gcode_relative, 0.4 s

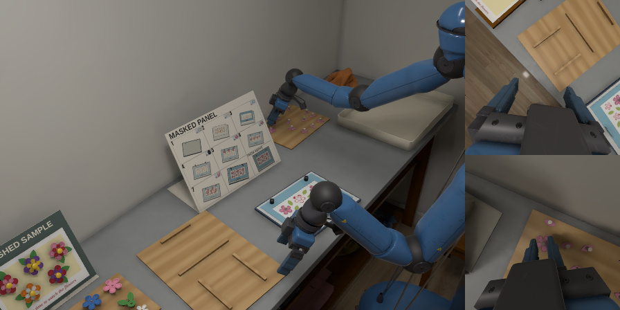R 629 -602 56, 42 1 -91, 0 -100 -1, 22. L 547 262 182, 42 2 -91, 5 -100 0, 94. Base. Camera 536 1093 1107, 13 -80 -59, -99 -12 -4

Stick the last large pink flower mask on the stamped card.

T1 G91 G1 X0.1 Y0.8 Z-10.1 A-0.3 B0.0 C-4.0 S21.7
